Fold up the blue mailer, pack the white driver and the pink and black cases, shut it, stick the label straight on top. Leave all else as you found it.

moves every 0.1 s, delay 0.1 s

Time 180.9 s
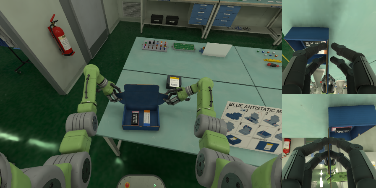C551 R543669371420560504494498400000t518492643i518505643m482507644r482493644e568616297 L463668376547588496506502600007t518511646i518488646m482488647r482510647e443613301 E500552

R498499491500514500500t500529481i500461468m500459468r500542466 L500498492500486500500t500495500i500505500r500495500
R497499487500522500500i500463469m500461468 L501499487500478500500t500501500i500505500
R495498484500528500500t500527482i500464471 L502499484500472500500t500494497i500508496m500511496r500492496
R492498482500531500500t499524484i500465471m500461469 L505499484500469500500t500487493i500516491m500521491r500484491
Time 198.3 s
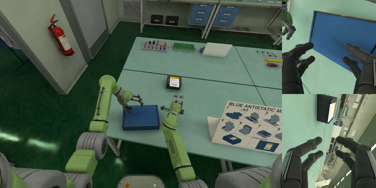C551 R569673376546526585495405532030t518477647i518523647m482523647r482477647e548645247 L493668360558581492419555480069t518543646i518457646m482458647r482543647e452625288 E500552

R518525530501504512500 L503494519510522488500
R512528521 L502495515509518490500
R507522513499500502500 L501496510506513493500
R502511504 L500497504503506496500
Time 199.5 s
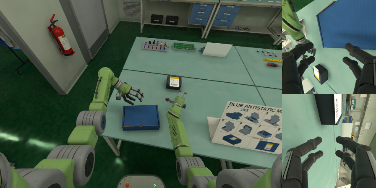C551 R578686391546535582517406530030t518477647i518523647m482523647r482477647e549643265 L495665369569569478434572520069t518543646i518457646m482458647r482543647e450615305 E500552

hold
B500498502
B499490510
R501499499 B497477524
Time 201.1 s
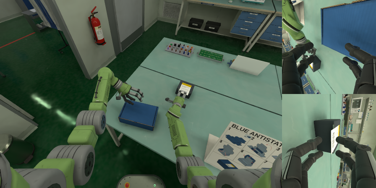C551 R577686391545535582517406530030t518477647i518523647m482523647r482477647e547643265 L494665369569569479434572520069t518543646i518457646m482458647r482543647e448615306 E500552

hold
hold
R512502508t500501500i500499500m500499500r500501500
R519504517501501500500t500503500i500497500m500497500r500503500
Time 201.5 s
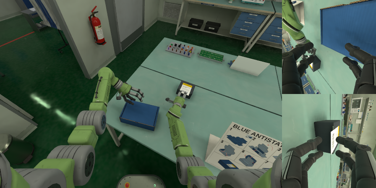C551 R579686391546535582517406530030t518477647i518523647m482523647r482477647e549643265 L495665369569569478434572520069t518543646i518457646m482458647r482543647e451615305 E500552

R516503518t500502499i500497499m500497499
R509501513t500504498i500493498m500493498r500506498
R504499507t500504500i500496500m500496500r500504500
R502499503i500497501m500497501r500504501
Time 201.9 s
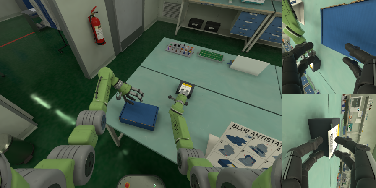C551 R585687398546534582517406529023t518480646i518520646m482520646r482481646e550641273 L495665369569569479434572520069t518543646i518457646m482458647r482543647e450615305 E500552

Rt500502501i500498501m500497501r500503501
Rt500504500i500496500m500496500r500505500
Rt500504500i500495500m500495500r500506500
Rt500504500i500495500m500495500r500505500
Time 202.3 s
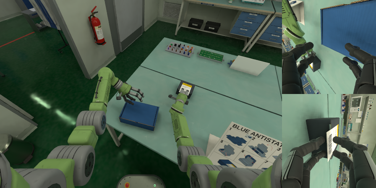C551 R586687399546534582517406529015t518484646i518516646m482515646r482485647e551640275 L495665369569569479434572520069t518543646i518457646m482458647r482543647e450615305 E500552

Rt500504500i500496500m500495500r500505500
Rt500504500i500495500m500495500r500505500
Rt500504500i500495500m500495500r500505500
Rt500504500i500495500m500495500r500504500
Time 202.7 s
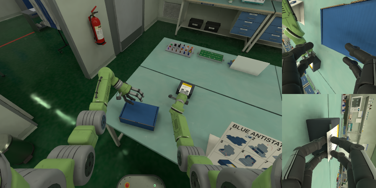C551 R585687399546534582517406530005t518490646i518510647m482510647r482492647e551640275 L495665369569569478434572520069t518543646i518457646m482458647r482543647e450615305 E500552

Rt500504501i500495500m500499500
Rt500501499i500497498m500497498r500504498
R500498499t500504498i500493496m500492496r500509496
R500496499r500508496
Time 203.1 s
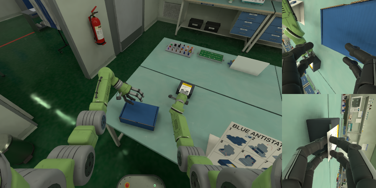C551 R585687399546534582517406530000t518493647i518508647m482509647r482493648e551640275 L495665369569569479434572520069t518543646i518457646m482458647r482543647e450615305 E500552

R500493499t500503498
R500488499
R500483498
R499477497
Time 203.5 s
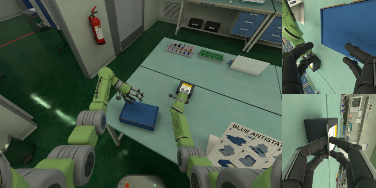C551 R585684399546534582517406530000t518493646i518507646m482507646r482494647e551640273 L495665369569569478434572520069t518543646i518457646m482458647r482543647e450615305 E500552

R499471498i500495498
R500464500
R497463498
R482474488500499500500
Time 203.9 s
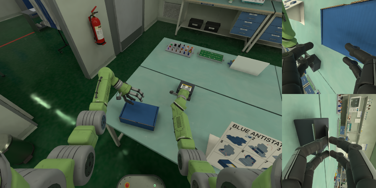C551 R585673399546534582517406530000t518493646i518507646m482507646r482495646e551639271 L495665369569569478434572520069t518543646i518457646m482458647r482543647e450615305 E500552

R465489478500498500500
R457496472500497500500
R456496471500497500500
R455497472501497500500
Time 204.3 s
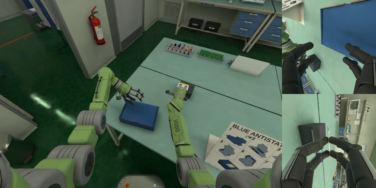C551 R573666392544535583516406531000t518493646i518507646m482507646r482495646e548641262 L495665369569569478434572520069t518543646i518457646m482458647r482543647e450615305 E500552

R456498473501497500500
R456498472500496500500
R456498472500496500500
R455498472500497500500
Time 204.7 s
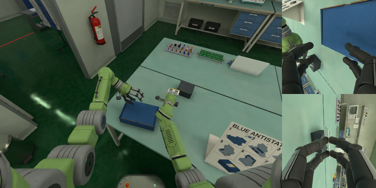C551 R554665381540535585515406531000t518493646i518507646m482507646r482495646e546642252 L495665369569569478434572520069t518543646i518457646m482458647r482543647e450615306 E500552

R455497472501497500500
R456497472501497500500
R456498472500497500500
R456498472500497500500
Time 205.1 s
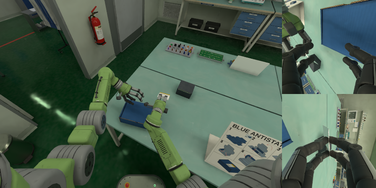C551 R535664369536534587513406532000t518493646i518507646m482507646r482495646e547643246 L495665369569569478434572520069t518543646i518457646m482458647r482543647e450615306 E500552

R455498472500496500500
R455498473500496500500
R456498473500497500500m500492497
R459500474501497500500i500496499
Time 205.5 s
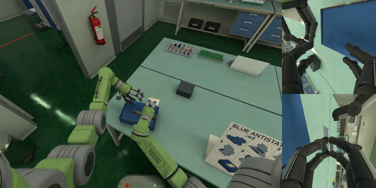C551 R514663357531535589511406533000t518493646i518507646m482507646r482495646e546643245 L495665369569569478434572520069t518543646i518457646m482458647r482543647e450615306 E500552

R465503478501497500500
R477512485
R488517492
R496513497
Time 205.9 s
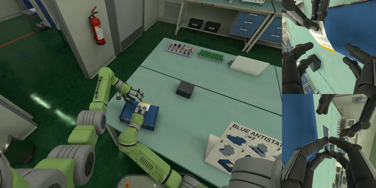C551 R502665350528534590510406532000t518493646i518507646m482507647r482494646e545643246 L495665369569569479434572520069t518543646i518457646m482458647r482543647e451615306 E500552

hold
hold
hold
Rt500502499
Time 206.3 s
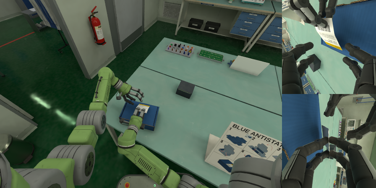C551 R501669349528534590510406532000t518493646i518507646m482507647r482494646e544643246 L495665369569569478434572520069t518543646i518457646m482458647r482543647e451615306 E500552

hold
R500499498
hold
hold
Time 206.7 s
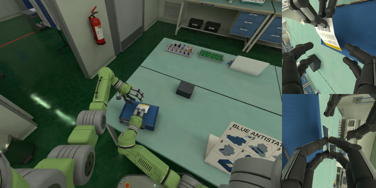C551 R501669349528534590510406532000t518493646i518506646m482507647r482494646e544643246 L495665369569569479434572520069t518543646i518457646m482458647r482543647e451615306 E500552

hold
R500507500 L505500496
R500514501500501500500 L510502494
R501515500 L513502493
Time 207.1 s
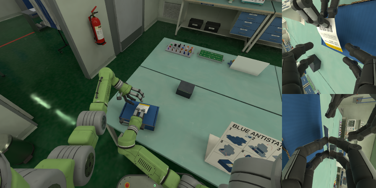C551 R501671349528534590510406532000t518493646i518506646m482507647r482494646e544643246 L496665369569569478434572520069t518543646i518457646m482458647r482543647e451616305 E500552

R501512499499500500500 L513502494501500500500
R500510497498500501500 L513502493
R499508495496500502500 L513502493501501501500
R499508494492500503500m500492496 L517505492
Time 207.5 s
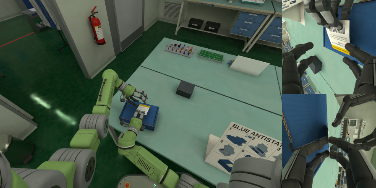C551 R501676349529536589511407534000t518493646i518506646m482507647r482494646e543644247 L501667366569569479434572520069t518543646i518457646m482458647r482543647e453618303 E500552

R499508495488500504500 L523508492500500500500
R500507497485500504500 L526509491
R500506498484500505500 L526511491
R500503499489500503500 L520515493
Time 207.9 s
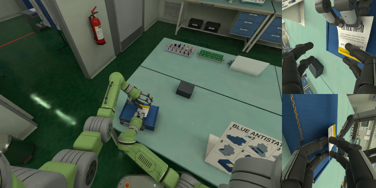C551 R500680347526555579517417553000t518493646i518506646m482507646r482494646e543643248 L512671363568570479433572520069t518543646i518457646m482458647r482543647e458621300 E500552

L513518495
R500500499499500500500 L505516497
L500512499
L497510500
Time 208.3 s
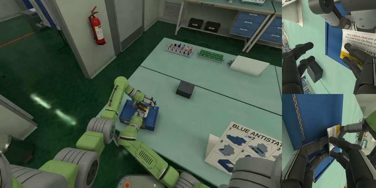C551 R500681347525559577518419556000t518493646i518506646m482507646r482494647e542642248 L515677362568570479433572521066t519539646i518457646m482458647r482541646e459622300 E500552

L497511499t500505501
L499510498t500508501r500506501
Lt499512502r500510501
Rm500493497 Lt499515501r500512501
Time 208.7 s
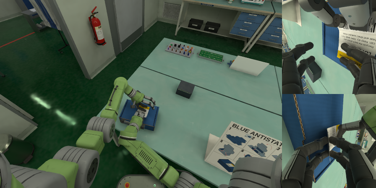C551 R500681348525559577518419556000t518493646i518506646m482507646r482494647e542642249 L515678363568570479433571521060t519534645i518457646m482458647r482534646e459622302 E500552

Lt499517501r500514501
Lt499518501r500516501
Lt499520501r500517501
Lt499521501r500519501
Lt499522501r500520501
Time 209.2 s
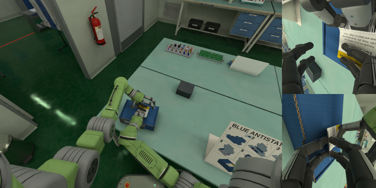C551 R500681348525559577518419556000t518493646i518506646m482507646r482494647e542642249 L515678363568570480433571520062t519535645i518457646m482458647r482536646e459622302 E500552

Lt499523500r500521500
Rr500508496 Lt499524500r500521500
R500500501t500502500r500509496 Lt499525500r500522500
Lt498525500r500523500
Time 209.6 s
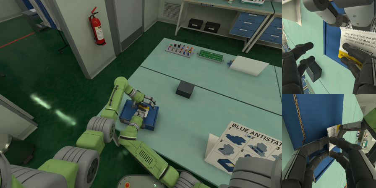C551 R500681348525559577518419556000t518493646i518506646m482506646r482493647e542642249 L515678364568570480433571520064t519537646i518457646m482458647r482538646e459622302 E500552

Lt498526499r500523499
R500499500t500502499 Lr500523499
Ri500497499m500496498r500507497 Lt499519500i500504500m500504500r500510500
Rt500501500i500499500m500499500r500502500 Lt500503500i500514499m500514498r500492499
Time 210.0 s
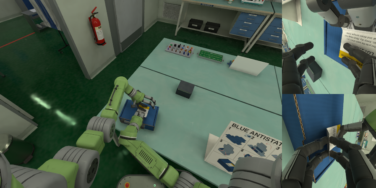C551 R500681349525559577518419556000t519493646i518507647m482506646r482493647e542642250 L515677364568570480433571520066t519540647i518457646m482458647r482539647e459621302 E500552

Rt500499500i500501500m500501500r500499500 Lt500494499i500524496m500524496r500480496
Rt500498500i500502500m500501500r500498500 L499509497t500489498m500519496
Rt500498500i500502500m500502500r500497500 Lt500498500i500505499m500504499r500494499
Rt500497500i500503500m500503500r500497500 Lt500505502i500492502m500492502r500507502
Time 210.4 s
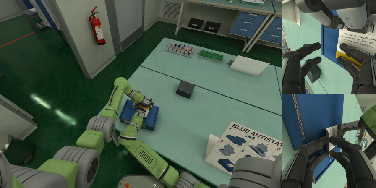C551 R500681348525559577518419556000t518491646i518507647m482507646r482492647e542642248 L514680363568570479433571520035t519529644i518478644m482478644r482523644e459622301 E500552

Rt500493500i500507500m500506500r500491500 Lt500509502i500488503m500488503r500512503
Rt500489500i500509500m500509500r500488499 Lt500510502i500489502m500489502r500513502
Rt500490499i500508500m500508500r500489498 Lt500510501i500491501m500492501r500511501
Rt500493499r500492498 Li500493501m500494501r500511501
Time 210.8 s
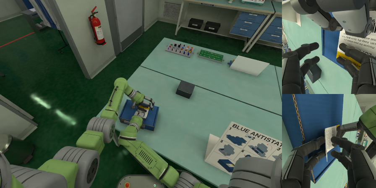C551 R500681348525559577518419556014t519483647i518514647m482513646r482484647e542642248 L515679363568570479433571521046t518530645i518468646m482468646r482528646e459622301 E500552

Lt500510501i500495500m500495500
Ri500498500m500498500r500498500 Li500497500m500496500r500511501
Rt500504500i500492498m500493498r500506499 Lt500510502i500497500
Rt500506500m500493498 Lm500498500r500511501
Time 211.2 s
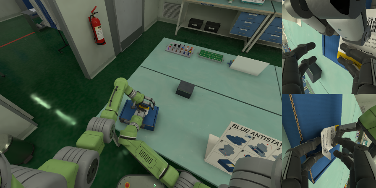C551 R500681348525559577518419556025t519477646i518518647m482518646r482481646e542642249 L515679363568570479433572521054t519532645i518461646m482461647r482530646e459622301 E500552

Rt500505499
R499499497t500501501i500506501m500506502r500497501 Lt500510501i500499500r500511501
R497496491m500507502r500495501 Lm500499500
R495491481r500495501 Li500499500
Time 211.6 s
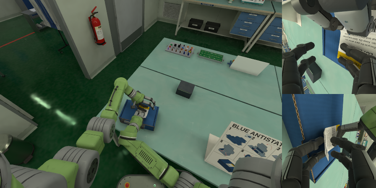C551 R500681348525559577518419556014t519482646i518512645m482512645r482485646e542642249 L515679363569570479433572521056t519532645i518460647m482460647r482531646e459622301 E500552

R496486468
R501481459 Lm500499500
R515483459r500501498 Lt500508502i500502500m500502500r500509501
R526486466r500502499 Lt500513502i500498500m500498500r500514501
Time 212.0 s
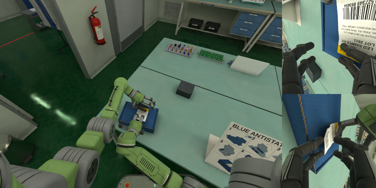C551 R499676336524558577518419556021t519481647i518518646m482518647r482480647e547642244 L515679363568570479433572521057t519532645i518459647m482459647r482531646e459622301 E500552

R529489473 Lt500515502r500516501
R525491480 Lt500517502r500518501
R515496489 Lt500519501r500519501
Lt500520501r500520500
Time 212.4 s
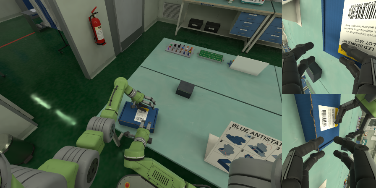C551 R509671325524559577518419556021t519481647i518518646m482518647r482481646e559640237 L515678363568570479433571521060t519534646i518458647m482458647r482534646e459622302 E500552

Lt500520500r500521500
Lt499521500r500521500
R499500501 Lt499522500r500522499
Lt499523500r500523499
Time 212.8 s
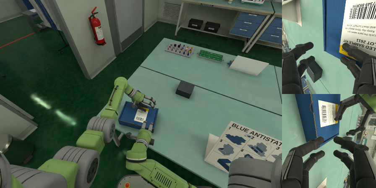C551 R510671324525559577518419556021t519481647i518518646m482518647r482482646e561640237 L515678364569570480433572521064t518537646i518457647m482458647r482537646e459622302 E500552

Lt500524500r500524499
R501499501 L496505499t500524499r500524499
R505497498 L493492499499499500500t500525499r500524499
R512493495 L490483497r500523498
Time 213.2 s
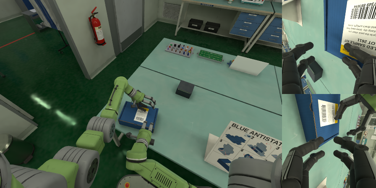C551 R511670323525559577518419556021t519481647i518518646m482518647r482482646e561640237 L515677364569570480433571521070t518543646i518457647m482458647r482544647e459621302 E500552

R520487489 L491484489r500515498
R527482484 L494489482t500502500r500500499
R531480480 L495496476t500486501r500485501
R531481481 L497503478t500482501r500482501
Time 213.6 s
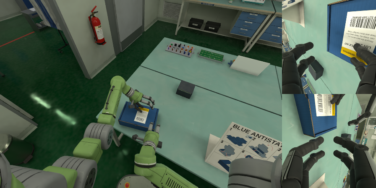C551 R522663316524559577518419556021t519481647i518518646m482518647r482482646e572635228 L511671356569570480433571520084t518558646i518457647m482458647r482557645e457625292 E500552

R527484485 L500511487t500486500r500486501
R520488490 L501517496t500493500
R510494495 L499519501
L498515501
